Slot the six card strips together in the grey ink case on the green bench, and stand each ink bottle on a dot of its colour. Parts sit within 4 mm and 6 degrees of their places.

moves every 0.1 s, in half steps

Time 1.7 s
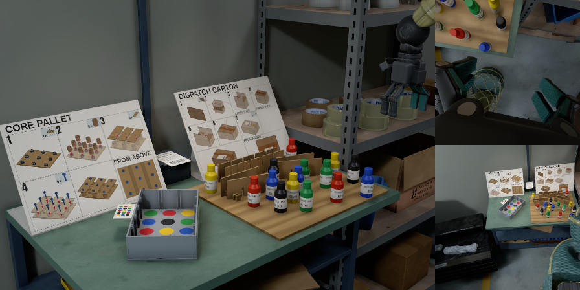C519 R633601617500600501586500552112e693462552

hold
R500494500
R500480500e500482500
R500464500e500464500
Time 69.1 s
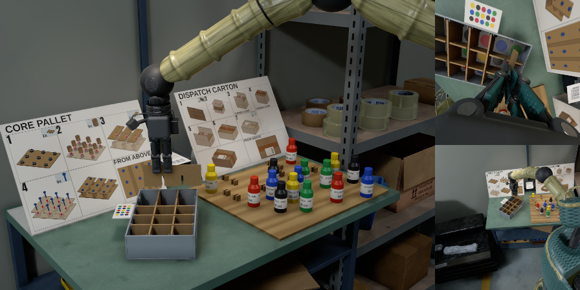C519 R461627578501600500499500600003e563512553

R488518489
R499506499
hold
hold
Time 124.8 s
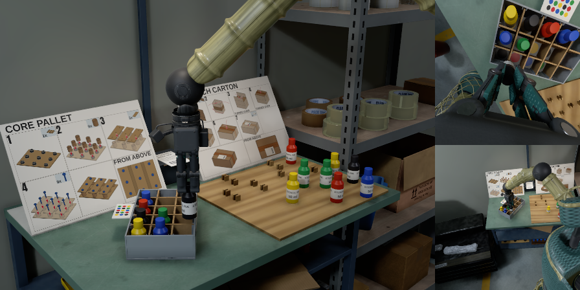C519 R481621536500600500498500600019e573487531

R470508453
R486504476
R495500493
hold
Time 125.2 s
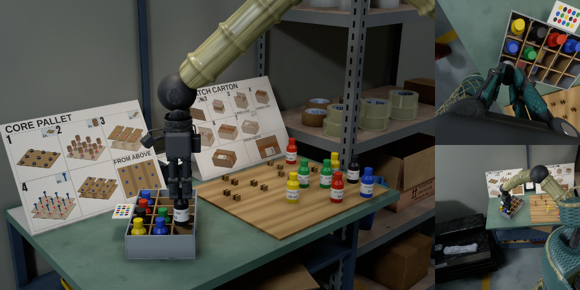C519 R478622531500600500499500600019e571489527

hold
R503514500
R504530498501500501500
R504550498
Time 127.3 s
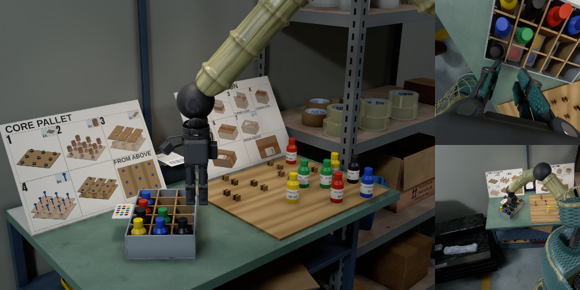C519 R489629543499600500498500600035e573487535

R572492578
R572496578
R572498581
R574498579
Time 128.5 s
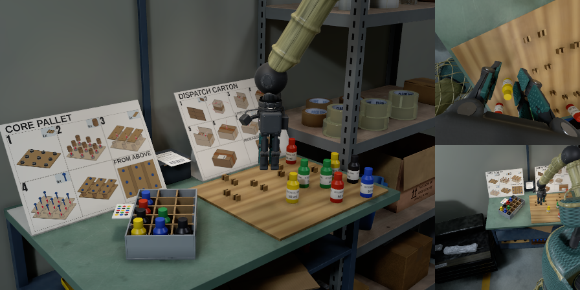C519 R536628594499600500498500600035e600472572

R572502578
R571502579
R572502578
R572504578
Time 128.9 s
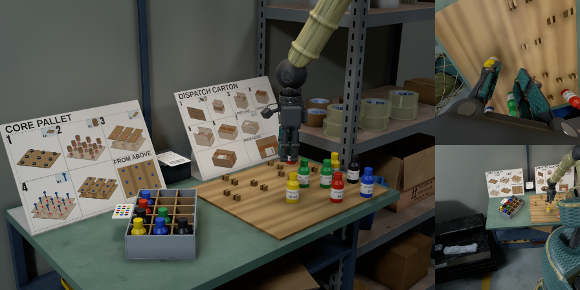C519 R552629612499600500498500600035e611471584

R568506574
R556508560
R538510541
R518506519
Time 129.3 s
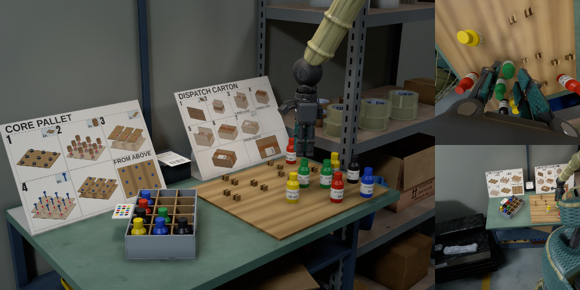C519 R564631625499600500498500600035e619472594

hold
hold
hold
R501518499
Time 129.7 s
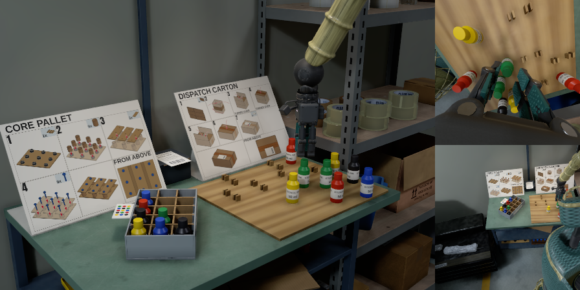C519 R565631626500600500498500600035e619472594

R501538499
R501544499
R501538499
R500520497500500500500
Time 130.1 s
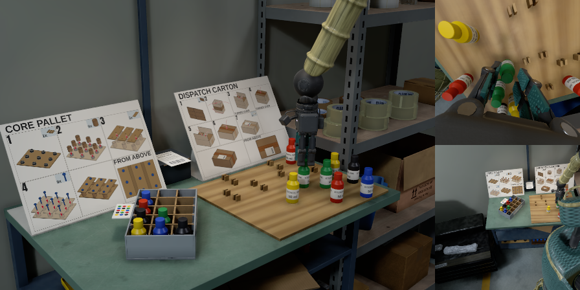C519 R565640626500600500498500600035e615477596

hold
hold
R500498500500500500479
hold
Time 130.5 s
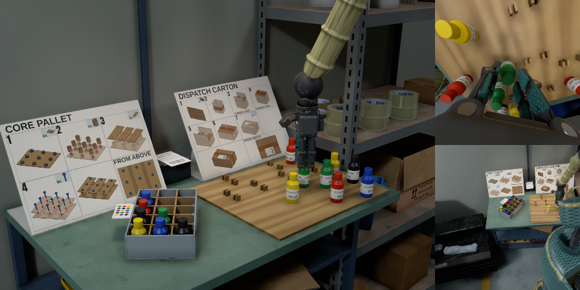C519 R565640625500600500498500600033e615478597

hold
hold
R500496497
R500476497
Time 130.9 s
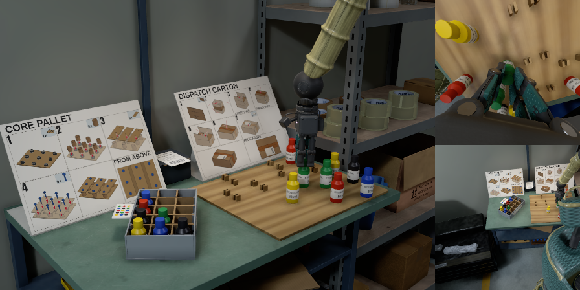C519 R565640625500600500498500600020e615477596

R496454499
R478444491
R455446480
R425460472
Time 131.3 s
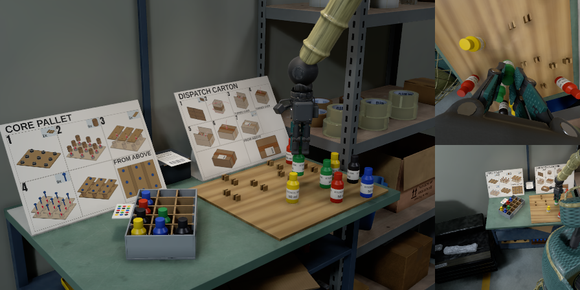C519 R558628623500600500498500600020e617472592

R405472464
R395482460
R395486460
R395488460
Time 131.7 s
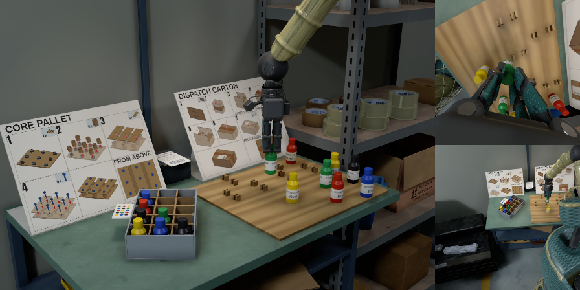C519 R536624615501600500498500600020e606474584

R398490460
R397492459
R395494460
R397494461
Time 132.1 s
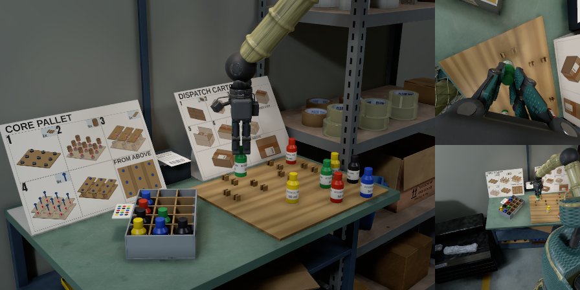C519 R513623606501600500498500600020e594480576

R395494460
R397494459
R398494460
R395494460
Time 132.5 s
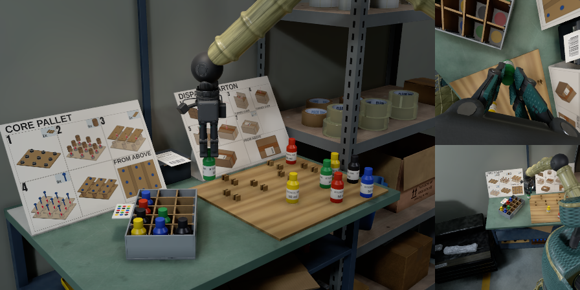C519 R490621597501600500499500600020e582490569

R395494460
R395496460
R397496459
R399498461
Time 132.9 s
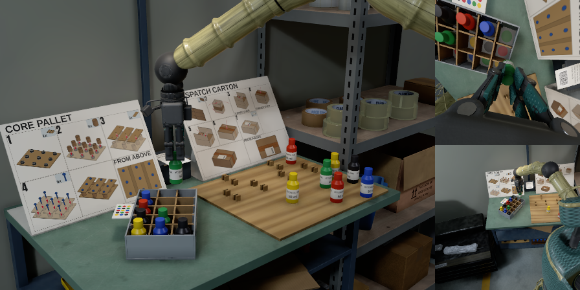C519 R467620589501600500499500600020e570504562

R401500463
R420504469
R444508478
R471506490
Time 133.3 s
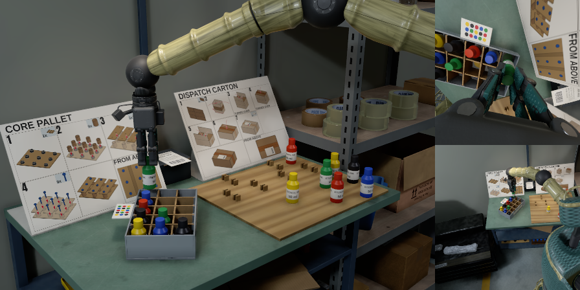C519 R452621583501600500499500600020e561521557

hold
R501498501
hold
R500502500
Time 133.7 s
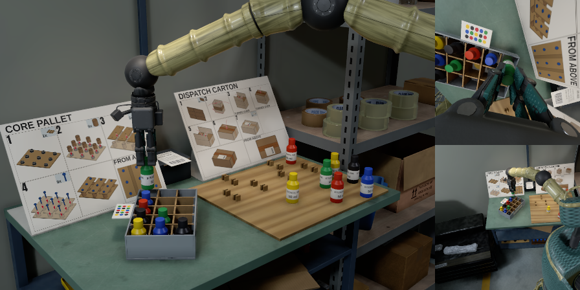C519 R451621583500600500499500600020e561522556

R500514500
R503530500
R503548500
R503560500
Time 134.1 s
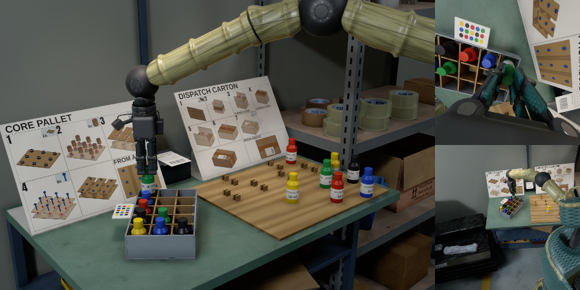C519 R452629583500600500499500600020e560525557

R501560499
R500552500501500501500
R500536500
R501524499500500500516
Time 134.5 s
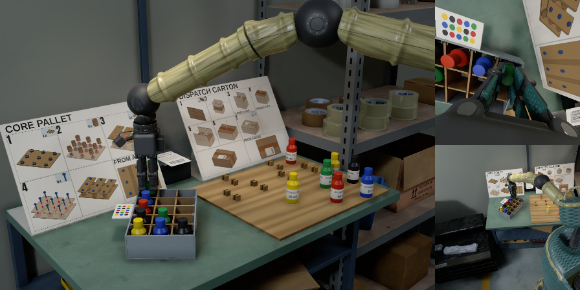C519 R452640583500600501499499600020e558532557

R501510499
hold
hold
hold
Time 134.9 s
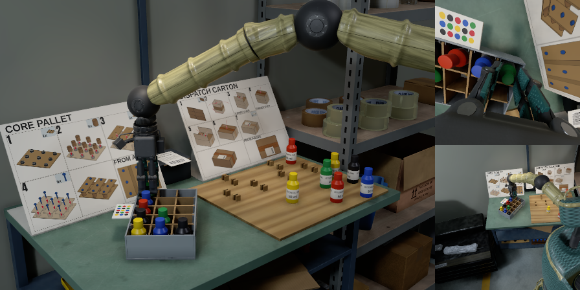C519 R452641583500600500499500600036e558533557

hold
hold
R500480500
R503458500
R520448502
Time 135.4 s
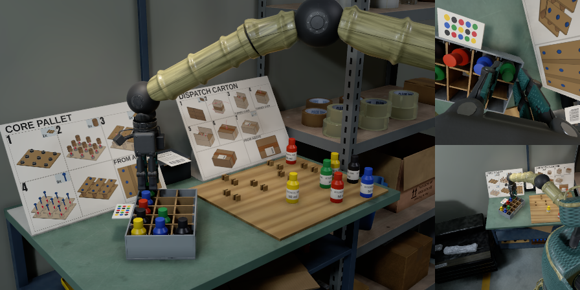C519 R452637583500600500499500600036e558530557

R544452505
R573464513
R593474515
R602484516
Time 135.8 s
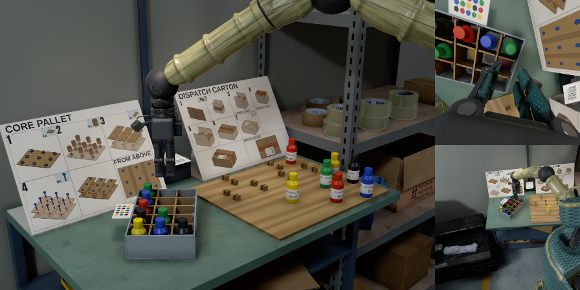C519 R466629585500600501499499600036e566510560

R605490516
R605496516
R604498517
R604498517
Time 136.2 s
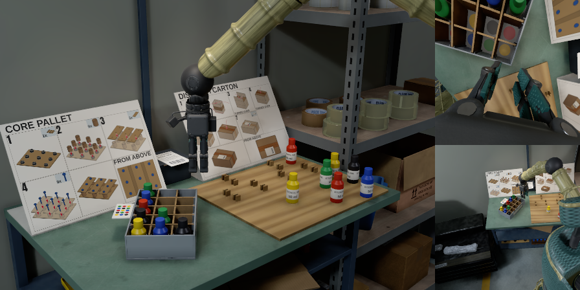C519 R489628589499600501498499600036e577493564

R605500516
R605500516
R604500517
R604500517
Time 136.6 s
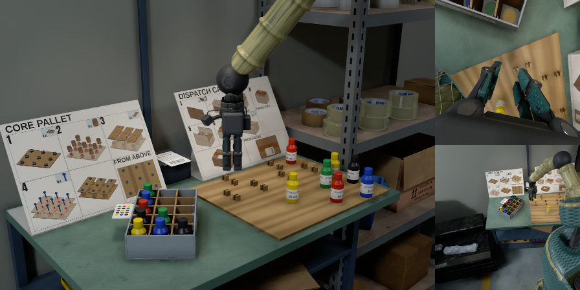C519 R512628592499600500498500600036e588481568

R604502517
R602502516
R601502515
R602504516
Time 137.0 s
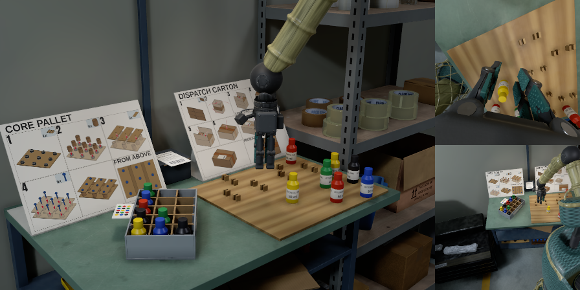C519 R534629596499600500498500600036e599473572

R600506516
R578510513
R553512508
R524508503
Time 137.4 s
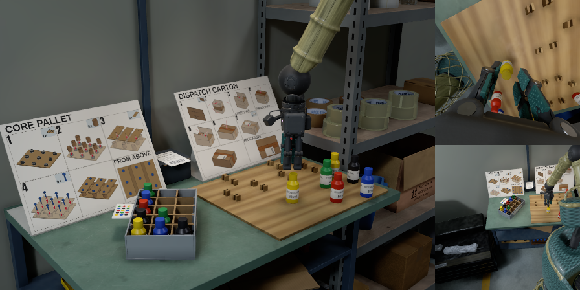C519 R552631598499600500498500600036e606469576

R507502501
hold
R501498499500502500500
hold
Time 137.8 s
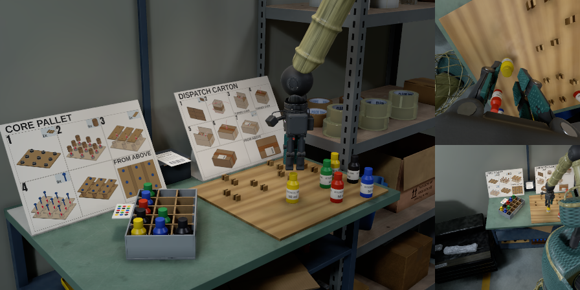C519 R553631599500600500499500600036e606469576

R499504499
R500520500
R501534499
R501540499
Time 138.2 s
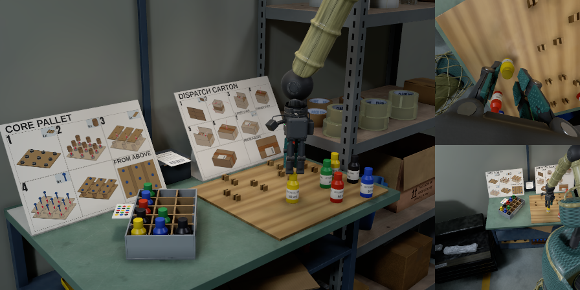C519 R553635598500600500499500600036e604471577

R501536499
R501522499
hold
hold
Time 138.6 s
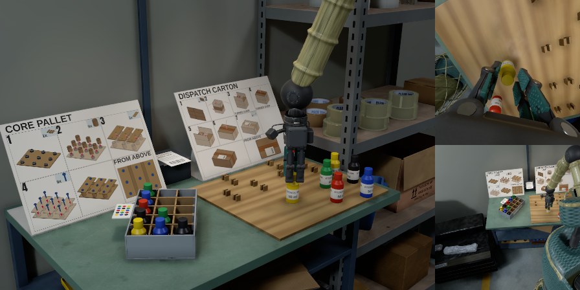C519 R553640598500600500499500600036e601475578

R500498500500498500479
hold
R500500500500500500500
hold
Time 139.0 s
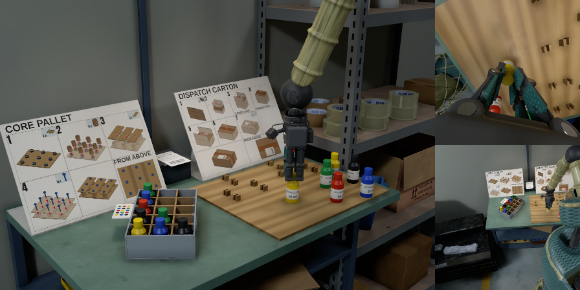C519 R553640599500600500498500600019e601475579

R500496497
R499476499
R496456499
R478446488
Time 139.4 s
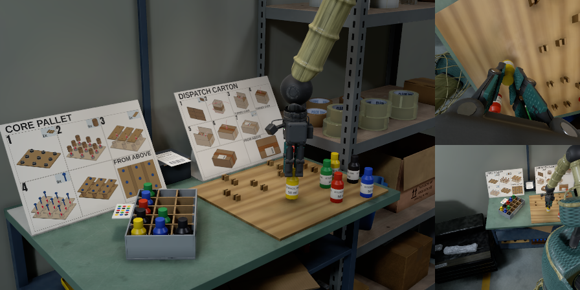C519 R553636599500600500499500600019e604472577

R454446476
R425458463
R408472455
R399480453
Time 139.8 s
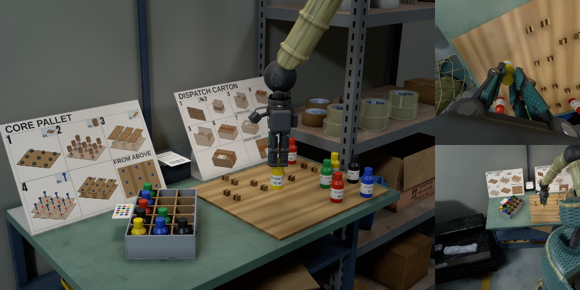C519 R538626591500600500499500600019e601469569

R399482453
R401486451
R398490451
R398492451
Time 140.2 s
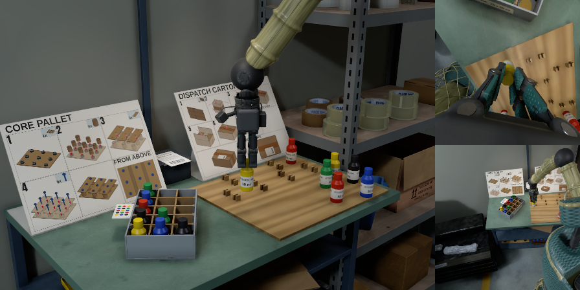C519 R516623581501600500499500600019e591475561

R398492451
R399494453
R399494453
R399494453
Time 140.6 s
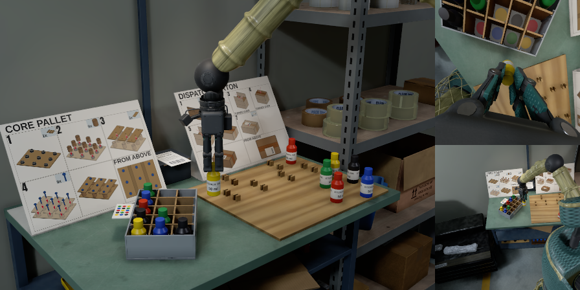C519 R494622571501600500499500600019e580484553

R401494451
R401496451
R403498454
R421504462
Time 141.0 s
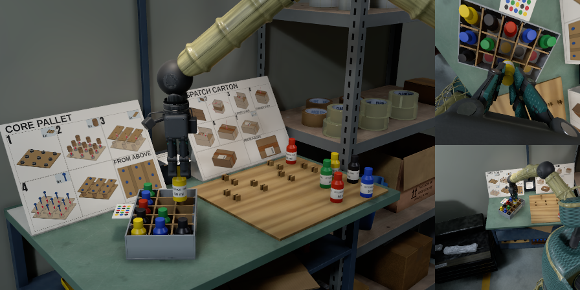C519 R472621561501600500499500600019e569496545

R445508474
R473506488
R493500496
hold
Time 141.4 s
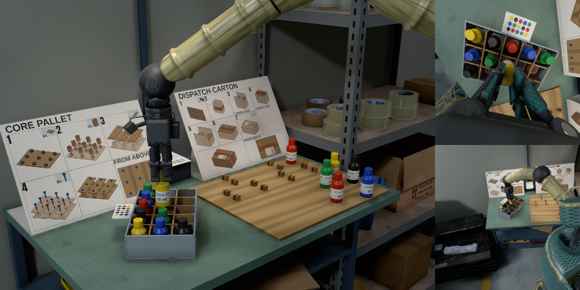C519 R464622557500600500499500600019e566502543

hold
R503514500
R504532498
R504552498501500501500
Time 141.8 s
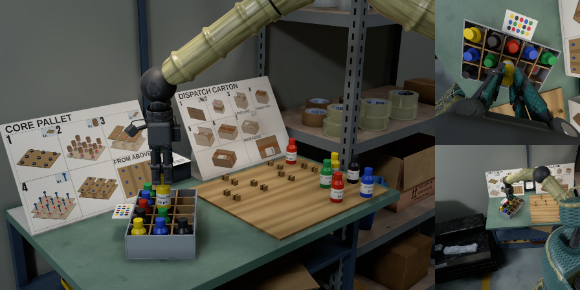C519 R465625557500600500499500600019e565503543

R501560499
R501558499
R501550499
R500536500
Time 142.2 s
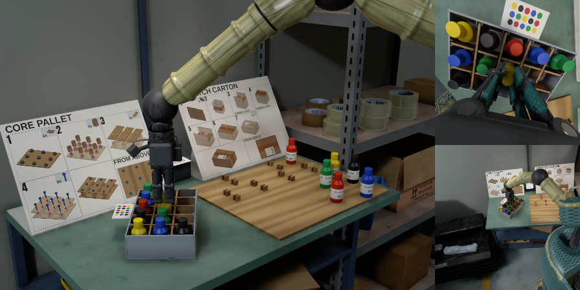C519 R465638557499600501499499600019e562510543

R500524500500500500516
hold
R503502500
hold
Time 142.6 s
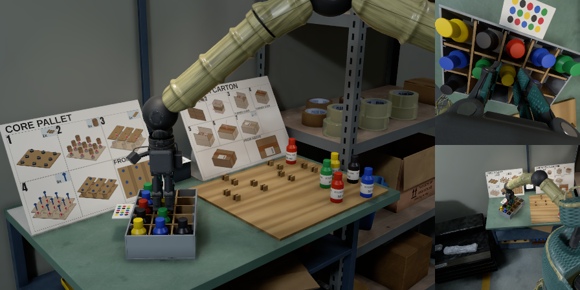C519 R465641557500600501499499600035e561512543

R500500500
hold
hold
hold
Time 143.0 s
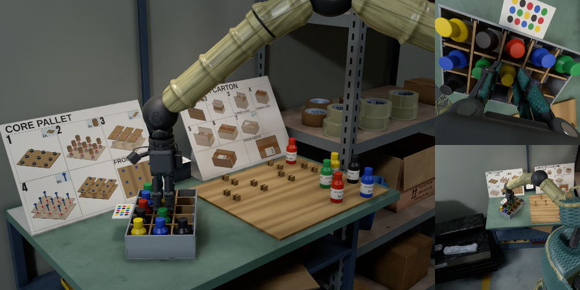C519 R465641557500600501499499600035e561513543

R501478499
R504456501
R520448508
R543454515
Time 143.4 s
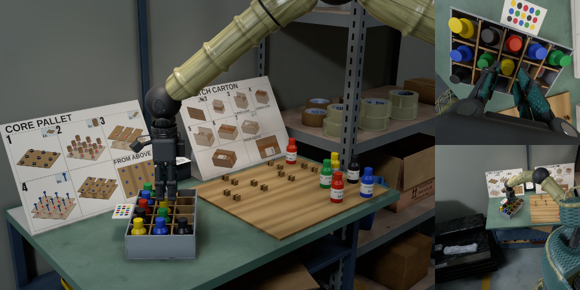C519 R468633558499600501499499600035e563507544

R570464524
R589476531
R599484535
R600490536
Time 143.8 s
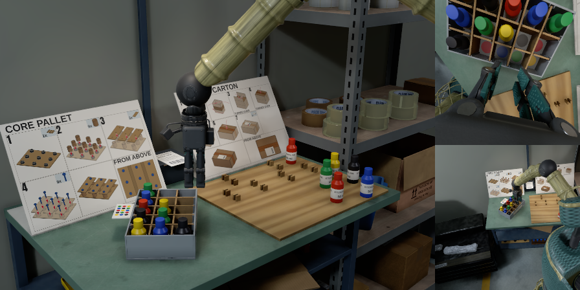C519 R485628564499600501499499600035e573491548

R600496536
R600498536
R602498537
R600498536
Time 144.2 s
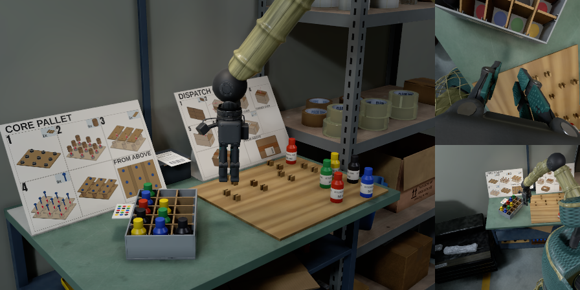C519 R509628572499600501499499600035e584480554

R602500537
R600500536
R600500536
R600500536
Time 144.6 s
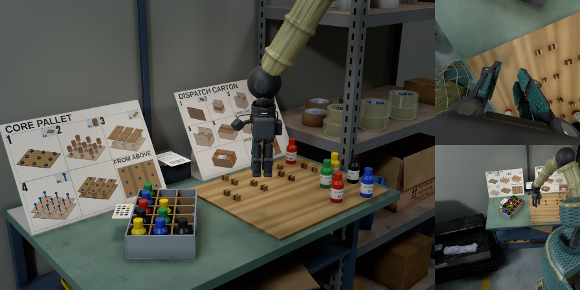C519 R531628580499600500499500600035e594471561

R602500534500502497500
R600500536
R600500536
R599502535
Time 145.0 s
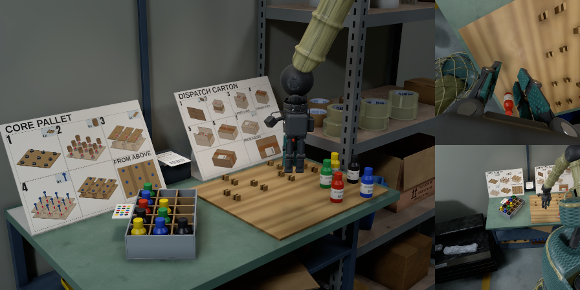C519 R554628588499600500499500600035e605466568

R599502535
R602502534
R600504536
R595506533
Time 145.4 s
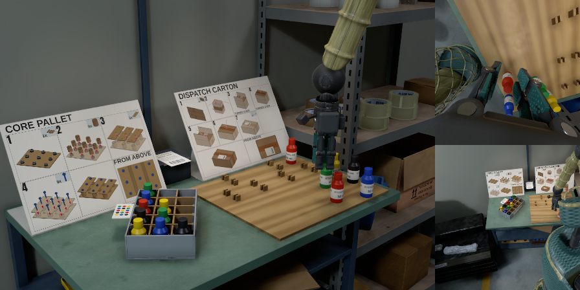C519 R575629596499600500499500600035e616462576

R576510527
R553510519
R524506509
hold
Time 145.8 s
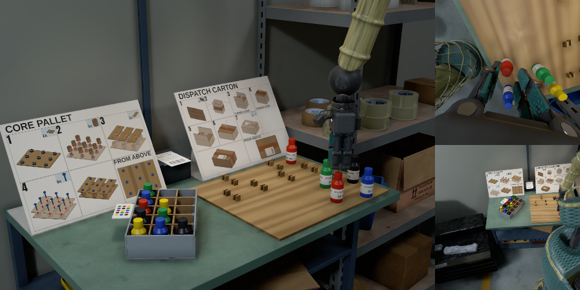C519 R585631599499600500499500600035e622461580

R500500497
hold
R500502500
R501518499
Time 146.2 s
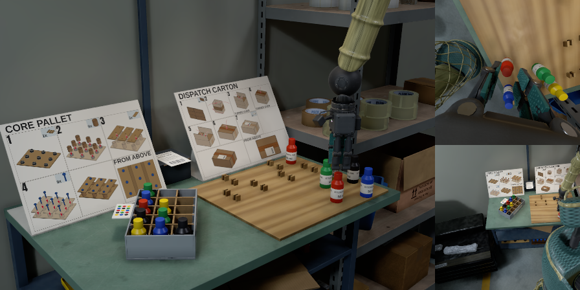C519 R585632599500600500499500600035e621461580

R501536496
R500544497
R500538500
R500522500
